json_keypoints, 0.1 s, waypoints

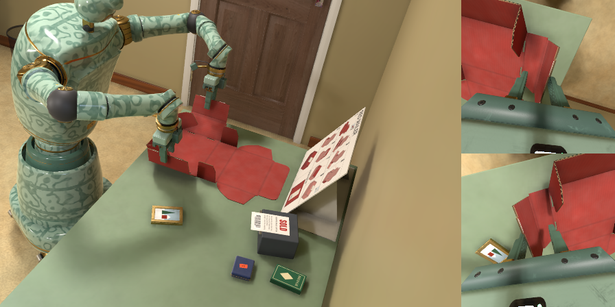R 572 -188 869, 0 16 -99, 0 99 16, 42. L 571 178 869, 1 -17 -99, -1 99 -17, 42. Base. Camera 1063 -1344 1830, -19 78 -59, 93 34 15
{"right": {"points": [571.8, -207.8, 987.4, 571.8, -218.8, 864.0, 572.0, -157.7, 874.1]}, "left": {"points": [570.1, 198.5, 987.7, 571.1, 208.7, 864.2, 571.7, 147.8, 874.6]}, "base": [0.0, 0.0, 0.000]}

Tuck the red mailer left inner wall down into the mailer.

{"right": {"points": [572.8, -216.5, 1032.2, 572.2, -225.9, 908.7, 572.6, -164.9, 919.5]}, "left": {"points": [574.3, 209.1, 1031.5, 575.1, 217.8, 907.9, 575.7, 157.0, 919.1]}, "base": [-0.1, -0.2, 0.000]}
